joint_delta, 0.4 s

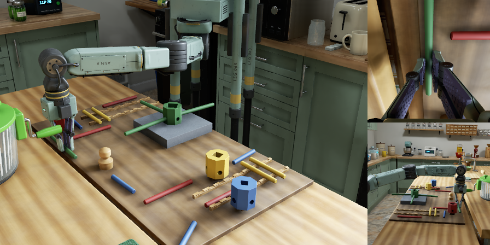R joints -16 100 91 59 81 95 76, 861 -157 32, 0 0 -100, -87 49 0, 11. Torso joints 602. Base. Camera 1746 595 621, -83 -35 -43, -39 92 -1

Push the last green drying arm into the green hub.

R502509495494495509502496 B500500500
